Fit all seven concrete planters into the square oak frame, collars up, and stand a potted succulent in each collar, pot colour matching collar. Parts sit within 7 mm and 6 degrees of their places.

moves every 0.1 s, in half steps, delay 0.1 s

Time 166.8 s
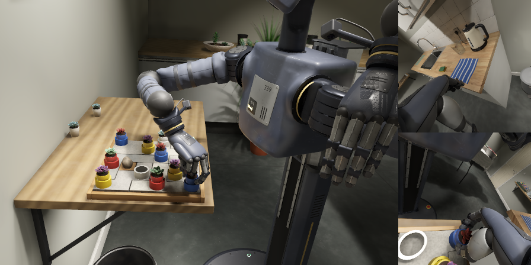C526 R501622432500600499584500446030t515523624i524567626m506568626r490542559l478541553e460583518 L556556350500600500563500577096t515512623i521394624m504394625r487393622l472396602e628557339

R500502500t499500500i500499500m500499500
Rt500499500i500502500m500502500
Rt500498500i500503500m500503500
Rt500497500i500505500m500505500
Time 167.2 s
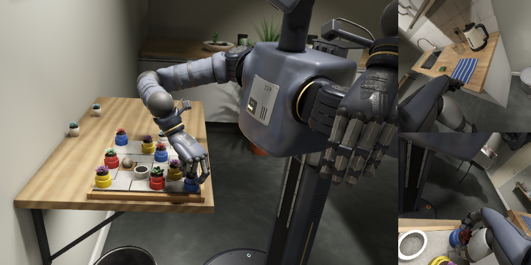C526 R501622432500600499584500446032t515521625i524568626m506569626r490542559l478541553e460583518 L556556350500600500563500577096t515512623i521394624m504394625r487393622l472396602e628557339

Rt500494500i500508500m500507500r500500502l500500502
Rt501500500i500502500m500502500r500500503
R502482502t500493500i500508500m500508500r500500504
R500458502t500495500i500507500l500500502
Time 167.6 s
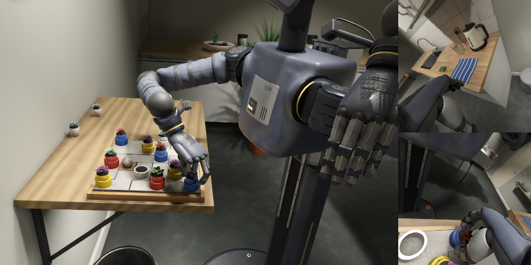C526 R501621432500600499584500446043t515518625i524575626m506576626r490542561l478540555e460583518 L556556350500600500563500577096t515512623i521394624m504394625r487393622l472396602e628557339

R489440513500502500500r500500502
R473432533498506500500r500500502l500500502e495460539
R455452558498514500500r500500502e507466576
R443480579500522498500l500500502e522480608
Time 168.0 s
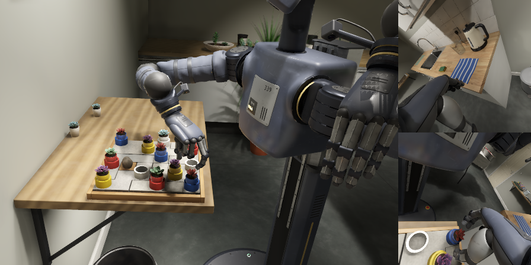C526 R496609439499600498581499442054t515513625i524581625m506581626r490542564l478540557e459575527 L556556350500600500563500577096t515512623i521394624m504394625r487393622l472396602e628557339

R434496588500528498500r500499501
R432500588498532500500r500499501l501500501
R433500586498534500500l501499501
R433500586500532500500r500499501
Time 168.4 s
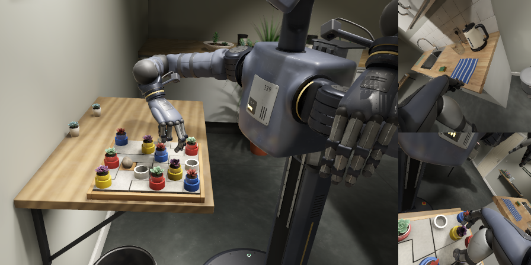C526 R480608458500600497565498424054t515512625i524581625m506581626r490541565l478540559e469573553 L556556350500600500563500577096t515512623i521394624m504394625r487393622l472396602e628557339

R434500588500532500500
R434500588500532502500
R433500586500532502500
R433500586500534500500
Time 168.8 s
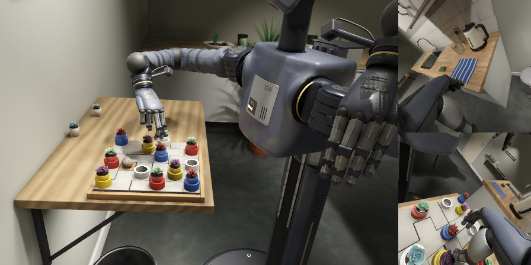C526 R467608475498600496548497412054t515512625i524581625m506581626r490540566l478539559e480570567 L556556350500600500563500577096t515512623i521394624m504394625r487393622l472396602e628557339

R433500586498534500500
R433502586498532502500
R433500586500532502500
R433500586500532502500
